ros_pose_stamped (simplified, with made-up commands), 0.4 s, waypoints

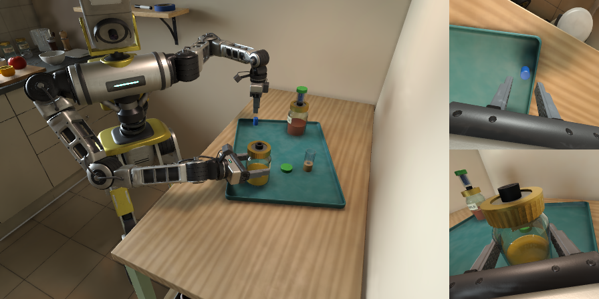R 408 311 70, 10 98 -17, 99 -11 0, 78. L 97 503 89, 0 0 -100, -75 66 -1, 40. Base. Camera 972 -100 616, -73 37 -58, 47 88 -2
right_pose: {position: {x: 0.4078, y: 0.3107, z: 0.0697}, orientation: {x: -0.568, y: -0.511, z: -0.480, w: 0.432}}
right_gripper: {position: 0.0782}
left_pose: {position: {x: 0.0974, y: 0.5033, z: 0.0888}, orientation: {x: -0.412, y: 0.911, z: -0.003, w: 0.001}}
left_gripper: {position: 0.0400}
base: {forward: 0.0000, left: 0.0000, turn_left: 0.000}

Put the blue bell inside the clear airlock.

right_pose: {position: {x: 0.4074, y: 0.3106, z: 0.0698}, orientation: {x: -0.568, y: -0.511, z: -0.479, w: 0.431}}
right_gripper: {position: 0.0686}
left_pose: {position: {x: 0.0959, y: 0.5031, z: 0.0447}, orientation: {x: -0.419, y: 0.908, z: 0.001, w: 0.001}}
base: {forward: -0.0001, left: 0.0000, turn_left: 0.000}
